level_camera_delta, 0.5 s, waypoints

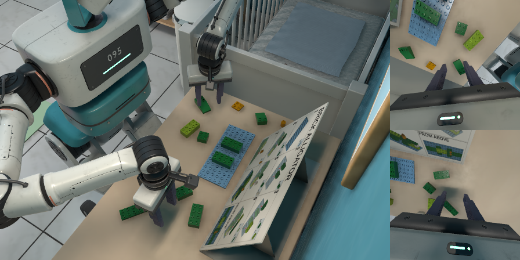R -109 859 400, 1 100 0, -46 0 -89, 54. L 11 899 810, -2 99 14, -99 0 -13, 54. Base. Camera 977, -3 79 61, 100 4 0

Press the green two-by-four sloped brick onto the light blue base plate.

R500501500500500500500 L475518545513457504500 B500500500
